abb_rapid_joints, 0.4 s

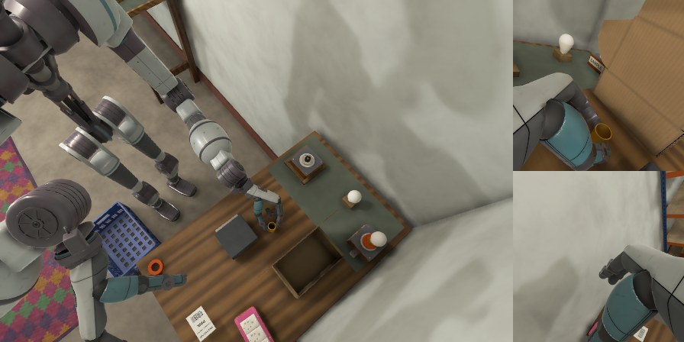R joints 95 61 -71 127 -135 107 -20, 661 -308 539, 76 19 -62, 7 -97 -21, 119, tips 21 -14 152, 30 130 154, 6 130 155. L joints 18 12 -27 95 -14 -41 100, 734 28 34, 54 -62 -57, -76 -65 0, 12, tips 21 -34 153, 23 -79 155, 9 -54 90. Torso joints 563. Base. Camera 779 -163 1083, -18 31 -93, 87 50 0
T_ROB_R: MoveAbsJ [95.0,61.0,-70.7,127.3,-135.0,106.8,-19.8], vmax, fine, tool0;
T_ROB_R: g_MoveTo 119.0;
T_ROB_R: Set_thumb [21.3,-13.6,151.9];
T_ROB_R: Set_index [29.9,129.6,153.6];
T_ROB_R: Set_middle [5.8,130.2,154.5];
T_ROB_L: MoveAbsJ [18.4,12.0,-27.0,94.6,-13.8,-40.8,100.4], vmax, fine, tool0;
T_ROB_L: g_MoveTo 12.1;
T_ROB_L: Set_thumb [21.1,-34.1,153.1];
T_ROB_L: Set_index [23.3,-79.5,154.7];
T_ROB_L: Set_middle [8.9,-53.8,89.7];
Set_torso [562.6];
Set_base [0.0,0.0,0.0];

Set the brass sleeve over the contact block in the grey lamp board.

T_ROB_R: Set_thumb [21.2,-13.5,151.9];
T_ROB_L: MoveAbsJ [18.6,12.3,-27.0,95.9,-13.0,-42.2,99.8], vmax, fine, tool0;
T_ROB_L: g_MoveTo 0.0;
T_ROB_L: Set_thumb [22.3,-43.7,151.2];
T_ROB_L: Set_index [24.4,-70.6,152.8];
T_ROB_L: Set_middle [8.9,-54.2,83.5];
